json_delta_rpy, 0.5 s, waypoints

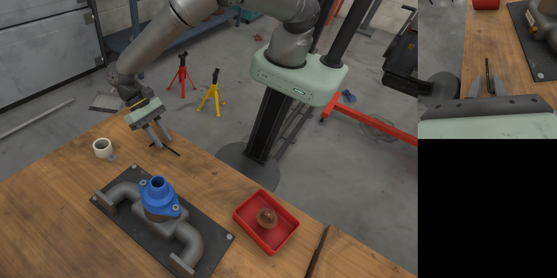R 576 -129 19, 1 71 -71, 100 -2 0, 26. Base. Camera 944 229 583, -60 -33 -73, -58 81 11

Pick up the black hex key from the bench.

{"arm": {"position": {"x": 0.5, "y": 0.3, "z": -4.2}, "grip": 0.00}}
